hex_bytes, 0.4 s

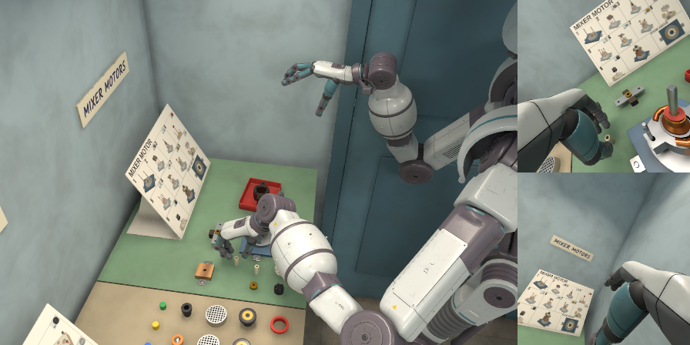R 150 732 1277, -57 81 11, -74 -57 36, 119, tips 21 -14 152, 30 130 154, 6 130 154. L -52 1100 952, 0 100 0, 99 0 -15, 26, tips 22 -35 153, 34 -81 154, 9 -81 154. Base. Camera 1156, 1 63 77, 100 -1 0

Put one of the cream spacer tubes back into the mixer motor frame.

8008008008008008000008008008008008008008008008008097F98CC800800800CCF8027DB7FA80381C7F880680C7FA800800800
